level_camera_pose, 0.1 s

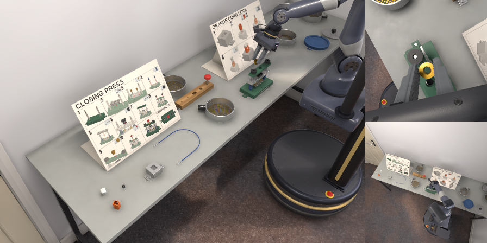R 354 876 1298, -34 93 -17, -56 -6 83, 23. Base. Camera 1060, 0 71 71, 100 0 0
R589719574466593483444494583023 B500500500

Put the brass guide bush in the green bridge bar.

R595722577462590479448498585015
